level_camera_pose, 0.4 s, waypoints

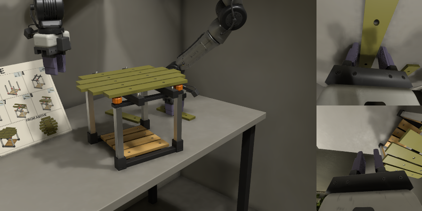R -297 257 1008, 0 100 -1, 41 1 91, 24. L 65 559 1461, 0 100 0, -69 0 -72, 52. Base. Camera 1317, 0 35 94, 100 1 0
R426564502500600499541501591024 L516640615500600500431500428052 B500500500

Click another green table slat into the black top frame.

L516641615501600500431500428052
